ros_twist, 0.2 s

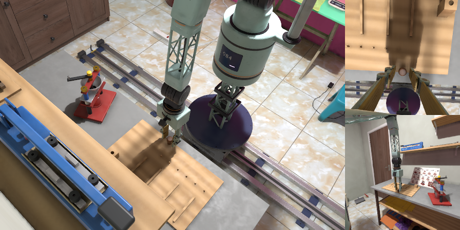R 659 46 54, 0 0 -100, -8 -100 0, 52. Camera 1284 482 1262, -49 -34 -80, -65 76 7

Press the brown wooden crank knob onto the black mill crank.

twist: {linear: {x: 0.001, y: 0.001, z: -0.002}, angular: {x: 0.00, y: 0.00, z: 0.00}}
gripper: {position: 0.052}
